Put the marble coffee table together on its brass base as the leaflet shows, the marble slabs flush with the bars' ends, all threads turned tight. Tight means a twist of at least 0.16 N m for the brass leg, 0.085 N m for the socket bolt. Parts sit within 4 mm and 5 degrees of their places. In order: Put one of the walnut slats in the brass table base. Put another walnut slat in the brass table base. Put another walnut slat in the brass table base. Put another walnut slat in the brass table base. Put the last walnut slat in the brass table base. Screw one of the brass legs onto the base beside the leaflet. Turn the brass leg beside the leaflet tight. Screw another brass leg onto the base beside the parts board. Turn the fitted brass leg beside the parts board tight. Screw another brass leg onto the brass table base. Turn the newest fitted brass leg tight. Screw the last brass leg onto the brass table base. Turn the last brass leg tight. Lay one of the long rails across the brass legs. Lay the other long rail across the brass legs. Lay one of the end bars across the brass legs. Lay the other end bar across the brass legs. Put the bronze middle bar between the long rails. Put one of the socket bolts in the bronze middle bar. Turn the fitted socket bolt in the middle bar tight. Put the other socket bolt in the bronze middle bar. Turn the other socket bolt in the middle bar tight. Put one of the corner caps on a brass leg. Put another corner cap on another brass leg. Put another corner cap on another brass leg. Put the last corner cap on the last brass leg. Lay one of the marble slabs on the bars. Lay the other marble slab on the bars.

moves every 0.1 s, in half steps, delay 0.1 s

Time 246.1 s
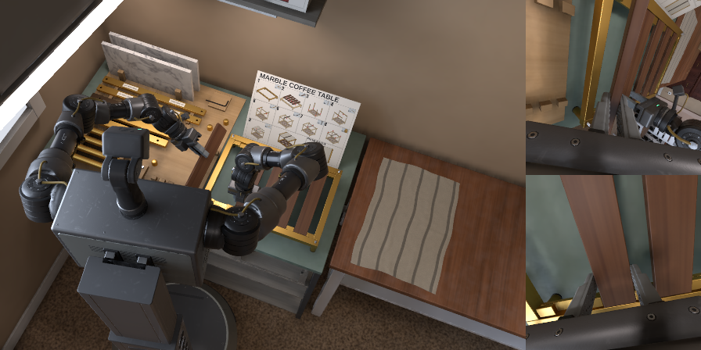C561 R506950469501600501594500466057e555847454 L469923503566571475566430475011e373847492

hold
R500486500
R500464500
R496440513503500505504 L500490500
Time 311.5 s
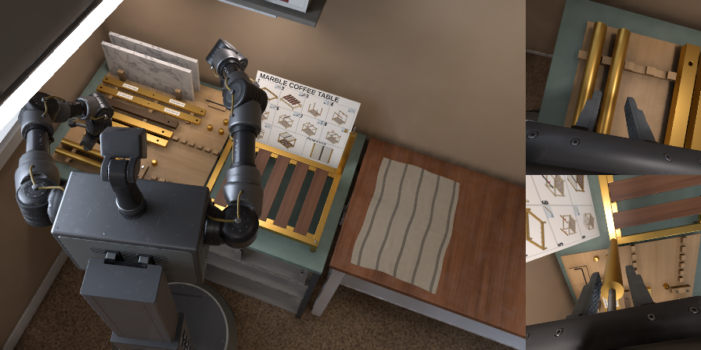C561 R494889542501600501481501402036e504805480 L353944526461591515535500594035e345840488

R500500500501380498500e503496499
R500498500498382499500e499502502
R501502498498382499500e499508502
R500500500500382500500e502504501
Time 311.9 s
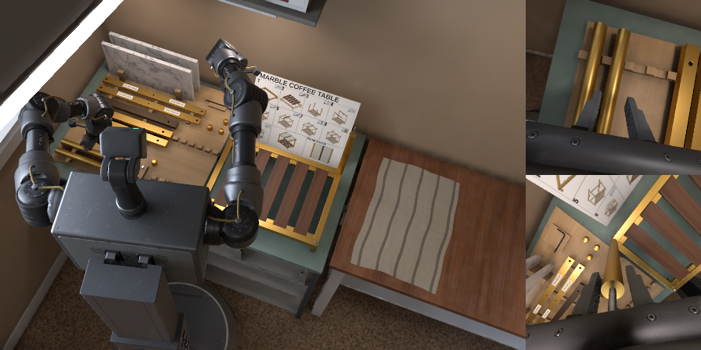C561 R494889542500600501559500420036e504805480 L353944525461591515535500594035e345840488

R500500500500380500500e502502501
R500498500500382500500e501496498
R501500498500384500500e499498497
R501498498500382500500e499496497
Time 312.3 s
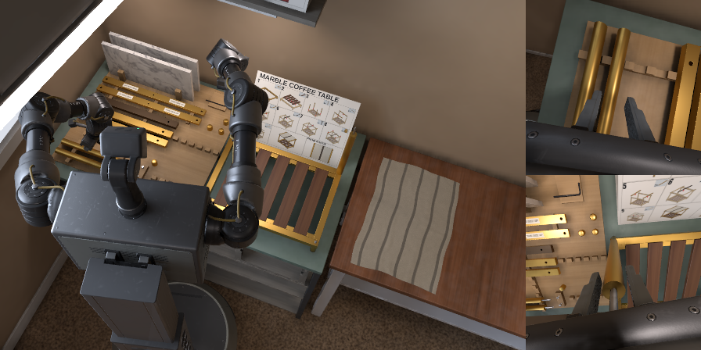C561 R494889542500600501600500500036e504805480 L353945525461591515535500594035e345840488

R500500500501382498500e498498499
R500500500501382498500e496498499
R500500500498382499500e495504503
R500500500498382499500e495506503
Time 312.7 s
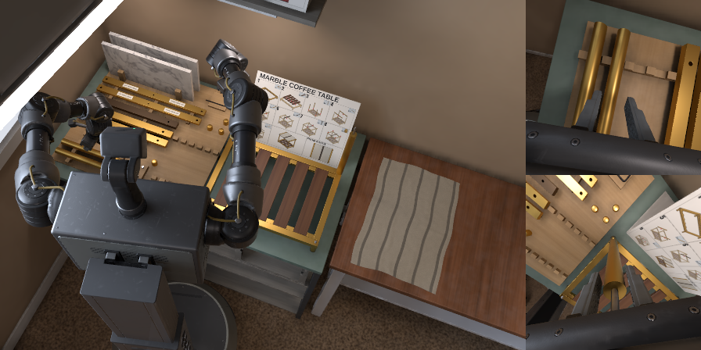C561 R494889542500600501568500574036e504805480 L353944525461591515535500594035e345840488

R501500498500382500500e498504499
R500500500500382500500
R500498500500380500500e499486497
R501500498498380499500
